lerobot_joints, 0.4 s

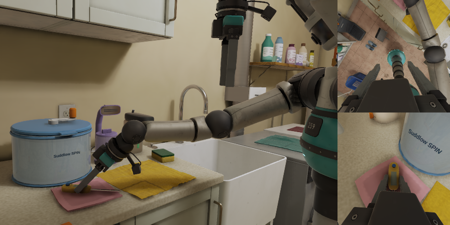R joints 61 4 -48 42 20 -55 35, 685 -77 24, 67 -2 -75, -2 -100 1, 30. L joints 129 26 -88 101 -52 101 -100, 301 26 349, 0 0 -100, 0 -100 0, 80. Torso joints 296. Camera 402 639 352, 5 -99 -13, -100 -5 4
{"right_j1.pos": 60.8, "right_j2.pos": 3.8, "right_j3.pos": -48.4, "right_j4.pos": 42.2, "right_j5.pos": 19.6, "right_j6.pos": -54.8, "right_j7.pos": 34.9, "right_grip.pos": 38, "left_j1.pos": 128.6, "left_j2.pos": 25.5, "left_j3.pos": -87.8, "left_j4.pos": 101.1, "left_j5.pos": -51.6, "left_j6.pos": 100.6, "left_j7.pos": -99.9, "left_grip.pos": 100, "t1.pos": 295.9}

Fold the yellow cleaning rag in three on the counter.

{"right_j1.pos": 60.8, "right_j2.pos": 3.6, "right_j3.pos": -48.5, "right_j4.pos": 42.2, "right_j5.pos": 19.2, "right_j6.pos": -55.0, "right_j7.pos": 35.5, "right_grip.pos": 50, "left_j1.pos": 128.6, "left_j2.pos": 25.5, "left_j3.pos": -87.7, "left_j4.pos": 101.2, "left_j5.pos": -51.6, "left_j6.pos": 100.6, "left_j7.pos": -99.9, "left_grip.pos": 100, "t1.pos": 295.9}
